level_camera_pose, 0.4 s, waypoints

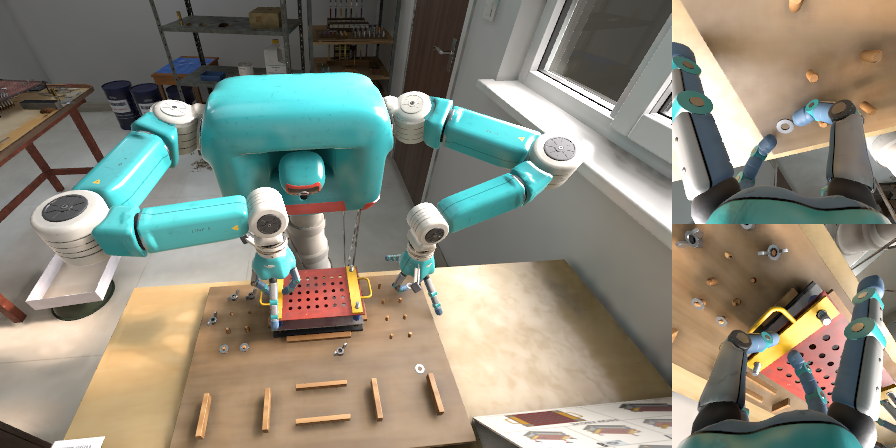R -123 568 408, -2 100 -6, 100 2 9, 18, tips 0 -17 122, 89 0 115, 0 15 121, -89 0 115. L 195 656 488, 0 100 0, -86 0 -51, 29, tips 0 21 111, 97 0 108, 0 -21 111, -97 0 108. Base. Camera 671, 0 67 74, 100 -1 0
R469642352498600494600502509018t500500500i500500500m500500500r500500500 L549664372500600500414500449029t500500500i500500500m500500500r500500500 B500500500

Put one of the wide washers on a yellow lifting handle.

R464633348498600495600502498032t500493501i506500494m500508502r495500496 L549665372500600500414500449029m500499500
